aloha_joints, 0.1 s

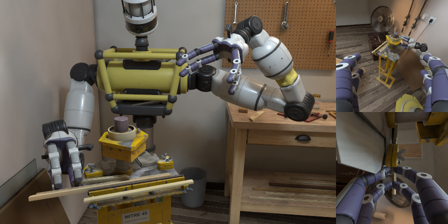R joints 29 0 -12 108 24 -57 -11, 927 -89 5, 86 49 -17, 15 8 98, 4, tips 30 -14 234, 29 16 234, -29 9 233, -29 -9 233. L joints 61 62 -6 134 -83 87 -54, 545 330 283, 63 -56 -53, -57 -80 17, 202, tips 29 117 235, 29 -117 234, -29 -117 234, -29 117 234. Torso joints 583. Camera 1722 278 476, -96 -8 -28, -8 100 1
[1.061, 1.085, -0.107, 2.343, -1.452, 1.524, -0.949, 1.00, 0.029, 0.117, 0.235, 0.029, -0.117, 0.234, -0.029, -0.117, 0.234, -0.029, 0.117, 0.234, 0.504, 0.001, -0.207, 1.882, 0.420, -0.996, -0.187, 0.02, 0.030, -0.014, 0.234, 0.029, 0.016, 0.234, -0.029, 0.009, 0.233, -0.029, -0.009, 0.233, 0.583]

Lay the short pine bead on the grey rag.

[1.062, 1.085, -0.107, 2.343, -1.452, 1.524, -0.949, 1.00, 0.029, 0.117, 0.235, 0.029, -0.117, 0.234, -0.029, -0.117, 0.234, -0.029, 0.117, 0.234, 0.509, 0.005, -0.205, 1.882, 0.424, -1.001, -0.187, 0.00, 0.029, 0.014, 0.220, 0.029, -0.025, 0.212, -0.029, -0.026, 0.213, -0.029, 0.026, 0.213, 0.583]
